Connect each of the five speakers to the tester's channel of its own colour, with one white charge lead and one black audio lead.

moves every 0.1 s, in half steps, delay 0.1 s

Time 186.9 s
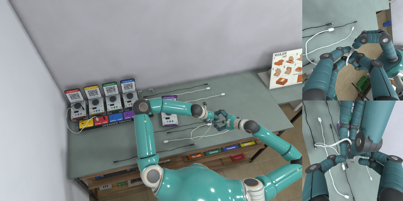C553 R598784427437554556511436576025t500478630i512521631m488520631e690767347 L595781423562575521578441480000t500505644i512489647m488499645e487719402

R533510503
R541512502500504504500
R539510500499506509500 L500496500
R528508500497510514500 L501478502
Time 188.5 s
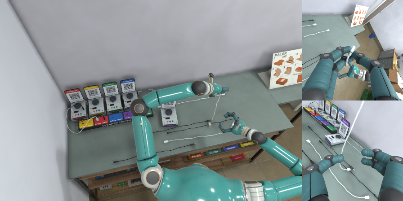C553 R609785428436527572560460569038t500472630i512527631m488527631e695773329 L598721440574553542568440457000t500505644i512489647m488499645e485707394

R488496507498510522500 L495402532521500492500e508484488
R488496509498510522500 L492400531521500492500
R488500509496508523500 L490402529522498492500
R488498509498508522500 L488400524522498492500
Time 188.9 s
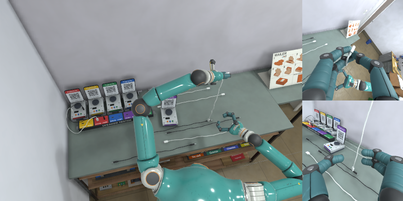C553 R607785429437519575570471566038t500472630i512527631m488527631e693784329 L596702446576543549565444449000t500505644i512489647m488499645e487705392

R489498511498508522500 L486400520522498492500
R489500511498508524500 L483400517522496492500
R489500511498506524500 L480400516521496494500
R491500510498506524500 L479398512521496494500
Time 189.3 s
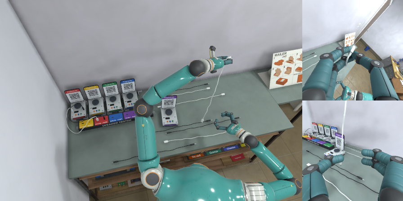C553 R605784432438509578577486562038t500472630i512527631m488527631e687799330 L593680450577530557563449441000t500505644i512489647m488499645e490702390

R491500510498506522500 L478404510519496495500
R493502509498504518500 L481420505513498495500
R494500507499502513500 L484444504
L493470503
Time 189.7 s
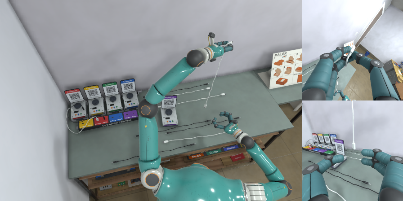C553 R603784434440501580580499560038t500472630i512527631m488527631e680810331 L588660452577520561562454436000t500505644i512489647m488499645e496698387

hold
hold
hold
hold
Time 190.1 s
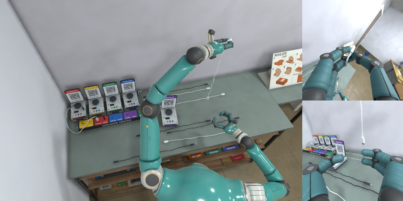C553 R603784434440500580580500560038t500472630i512527631m488527631e679812331 L588658452577520561562454436000t500505644i512489647m488499645e498697386

R500500500
hold
hold
hold
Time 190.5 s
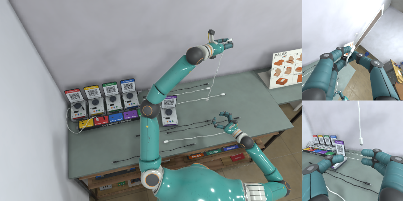C553 R603784434440500580580500560038t500472630i512527631m488527631e679812331 L588658452577520561562454436000t500505644i512489647m488499645e498697386

hold
hold
hold
hold
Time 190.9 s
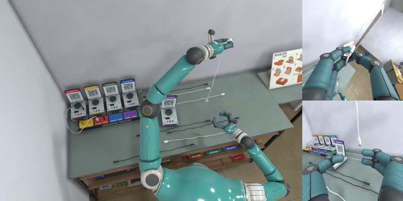C553 R603784434440500580580500560038t500472630i512527631m488527631e679812331 L588658452577520561562454436000t500505644i512489647m488499645e498697386

hold
hold
hold
hold
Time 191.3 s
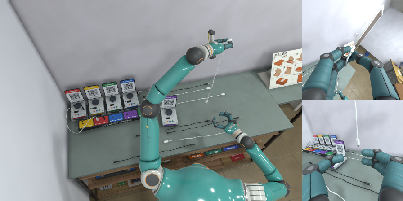C553 R603784434440500580580500560038t500472630i512527631m488527631e679812331 L588658452577520561562454436000t500505644i512489647m488499645e498697386

hold
hold
hold
hold
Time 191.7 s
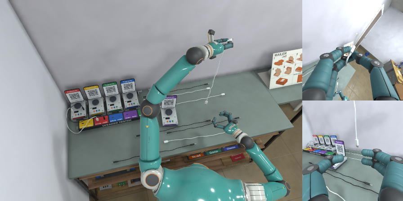C553 R603784434440500580580500560038t500472630i512527631m488527631e679812331 L588658452577520561562454436000t500505644i512489647m488499645e498697386

hold
hold
hold
hold
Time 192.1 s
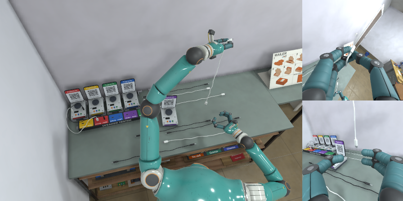C553 R603784434440500580580500560038t500472630i512527631m488527631e679812331 L588658452577520561562454436000t500505644i512489647m488499645e498697386

hold
hold
hold
hold
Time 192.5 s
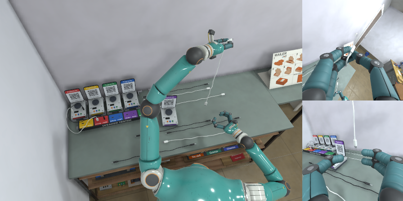C553 R603784434440500580580500560038t500472630i512527631m488527631e679812331 L588658452577520561562454436000t500505644i512489647m488499645e498697386

hold
hold
hold
hold
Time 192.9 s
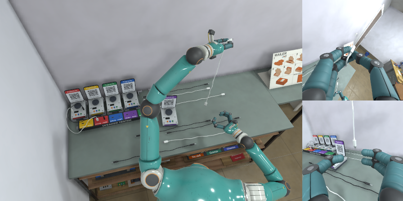C553 R603784434440500580580500560038t500472630i512527631m488527631e679812331 L588658452577520561562454436000t500505644i512489647m488499645e498697386

hold
hold
hold
hold
